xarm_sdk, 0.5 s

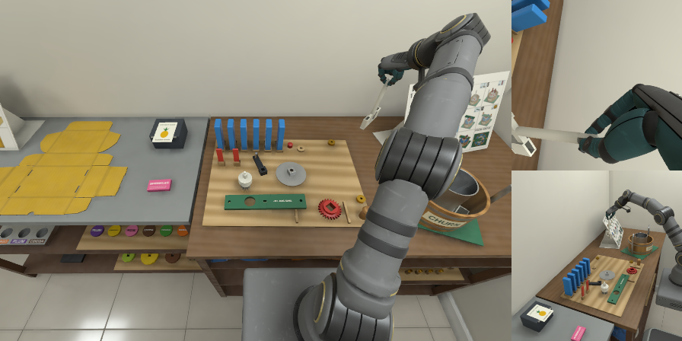R 613 -219 1187, 36 -35 -86, 71 71 0, 0, tips 13 32 105, 14 46 105, 5 38 53. Base. Head 0 52. Camera 15 158 1542, 61 0 -79, 0 -100 0
arm.set_servo_cartesian([613.3, -218.8, 1187.3, 179.7, 30.2, 134.7])
arm.set_gripper_position(0)
arm.move_thumb(12.8, 32.1, 104.6)
arm.move_index(13.6, 46.0, 105.4)
arm.move_middle(5.4, 37.9, 52.8)
base.move(0.0, 0.0, 0.0)
head.move(0.0, 52.1)

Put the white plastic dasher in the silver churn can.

arm.set_servo_cartesian([553.1, -316.6, 1187.2, 179.7, 30.5, 111.3])
arm.move_thumb(13.8, 41.4, 101.7)
arm.move_index(14.8, 38.0, 102.5)
arm.move_middle(5.4, 37.3, 52.9)
base.move(0.1, 0.1, 0.0)
head.move(-0.2, 52.0)
